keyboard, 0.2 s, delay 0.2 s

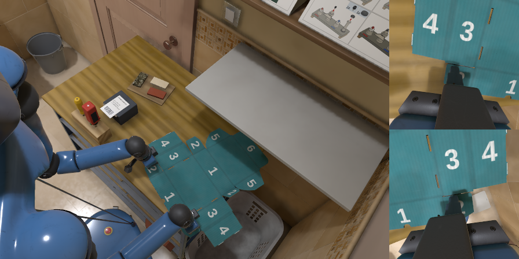R 69 1222 317, 24 96 15, 55 -1 -83, 0. L -103 1222 575, 24 96 15, 56 -1 -83, 0. Base. Camera 1241, 6 85 53, 100 -7 0

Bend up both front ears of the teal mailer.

R> a11 w19 L> a10 w19
